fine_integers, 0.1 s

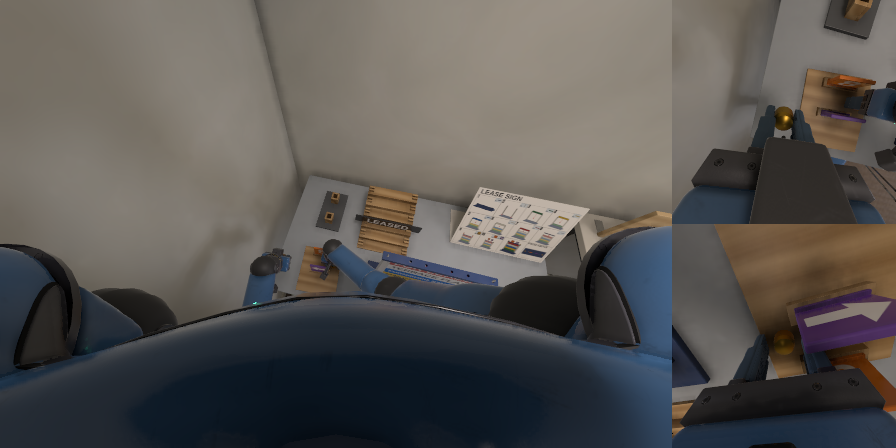R 363 1 27, 0 0 -100, 27 96 0, 46. L 358 201 178, 42 -2 -91, -20 -98 -7, 26. Base. Camera 91 -1 1039, 43 -1 -90, -3 -100 0
36336,124,2743,4358,31087,-39,4588,35787,20142,17764,-30292,3321,-6703,2597,0,0,0

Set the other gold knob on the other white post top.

36344,117,2818,4359,31097,96,588,35782,20134,17788,-30289,3321,-6707,0,0,12,3
